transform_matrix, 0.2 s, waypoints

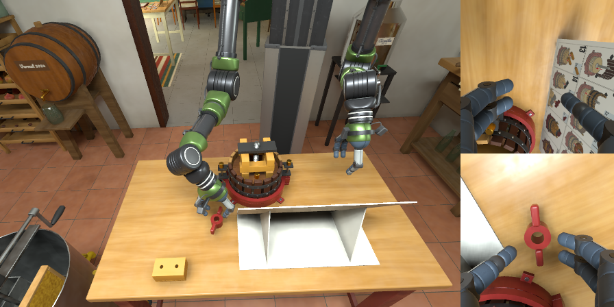R 567 -185 74, 0 0 -100, -5 -100 0, 48, tips 0 -33 145, 12 32 147, -12 32 146. L 382 198 203, 0 0 -100, 96 28 0, 56, tips 0 37 145, 12 -36 146, -12 -36 146. Base. Camera 959 -18 730, -70 -19 -68, -23 97 -3
right matrix: 0.999 -0.053 -0.002 0.567 -0.053 -0.999 0.001 -0.185 -0.002 -0.001 -1.000 0.074; gripper: 0.048; thumb: 0.000 -0.033 0.145; index: 0.012 0.032 0.147; middle: -0.012 0.032 0.146
left matrix: -0.277 0.961 0.003 0.382 0.961 0.277 0.001 0.198 0.000 0.003 -1.000 0.203; gripper: 0.056; thumb: 0.000 0.037 0.145; index: 0.012 -0.036 0.146; middle: -0.012 -0.036 0.146
base: 0.000 0.000 0.000

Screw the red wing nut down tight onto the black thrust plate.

right matrix: 0.999 -0.055 -0.002 0.566 -0.055 -0.999 0.001 -0.185 -0.002 -0.001 -1.000 0.048; thumb: 0.000 -0.034 0.145; index: 0.012 0.032 0.146; middle: -0.012 0.032 0.147
left matrix: -0.270 0.963 -0.002 0.383 0.963 0.270 -0.006 0.197 -0.006 -0.004 -1.000 0.203
